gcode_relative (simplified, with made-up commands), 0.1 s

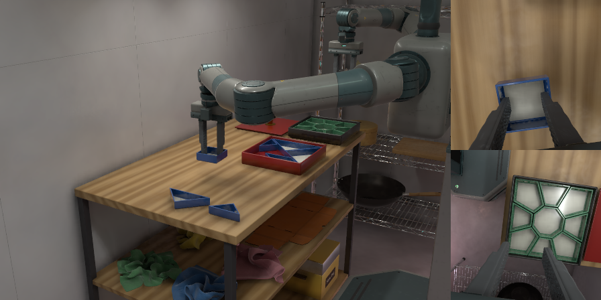R 419 -320 229, 0 0 -100, 100 -1 0, 52. L 611 371 96, 1 0 -100, -100 -8 -1, 48. Base. Camera -257 1650 637, 51 -80 -33, -85 -53 -1

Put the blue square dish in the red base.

T2 G91 G1 X-4.5 Y-23.3 Z-0.1 A-0.1 B0.4 C3.4 S56.5
